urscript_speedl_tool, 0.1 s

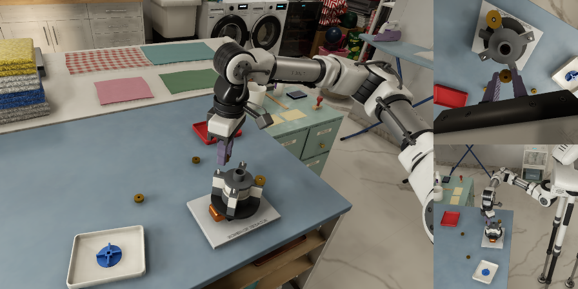R 48 414 513, 0 100 0, -41 0 -91, 23. Base. Camera 582, 4 60 80, 100 -7 0

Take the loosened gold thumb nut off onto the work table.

speedl(in_tool([-0.008, -0.236, -0.006, -0.01, 0.00, 1.98]), a=5)
rq_move(255)
set_base([0.000, 0.000, 0.00])
